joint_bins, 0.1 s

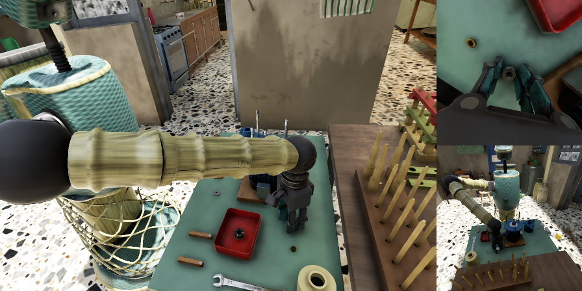R joints 113 21 54 87 -65 -66 13, 823 -43 18, 0 0 -100, -65 76 0, 36. Torso joints 449. Camera 891 -493 597, -42 71 -57, 89 43 -13

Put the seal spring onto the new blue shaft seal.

128 128 128 128 128 128 128 31 128
